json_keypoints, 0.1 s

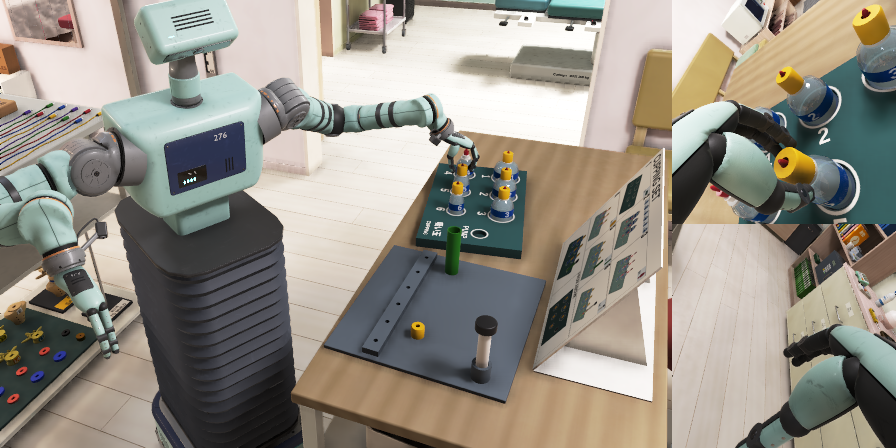R 428 -365 232, 0 0 -100, 100 0 0, 81, tips 13 -10 103, 18 89 104, 3 90 105. L 219 682 99, 3 3 -100, -46 -89 -4, 34, tips 12 -16 104, 20 -63 106, 5 -62 105. Base. Camera 1306 -507 925, -69 48 -53, 59 81 -3
{"right": {"points": [428.2, -365.2, 351.6, 377.6, -365.1, 231.7, 478.2, -365.1, 231.5], "thumb": [12.6, -10.3, 103.3], "index": [17.8, 89.0, 104.3], "middle": [3.4, 89.6, 105.3]}, "left": {"points": [215.0, 678.5, 219.0, 206.6, 657.4, 98.1, 231.4, 705.6, 100.1], "thumb": [11.8, -15.6, 104.3], "index": [20.3, -62.7, 105.7], "middle": [5.0, -62.3, 105.5]}, "base": [0.0, 0.0, 0.000]}

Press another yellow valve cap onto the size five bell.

{"right": {"points": [428.3, -365.3, 351.5, 377.6, -365.2, 231.6, 478.2, -365.2, 231.3]}, "left": {"points": [215.3, 679.4, 223.0, 206.8, 658.4, 102.0, 231.6, 706.6, 104.1], "thumb": [12.5, -15.9, 104.3], "index": [20.8, -63.4, 105.7], "middle": [5.0, -62.6, 105.4]}}
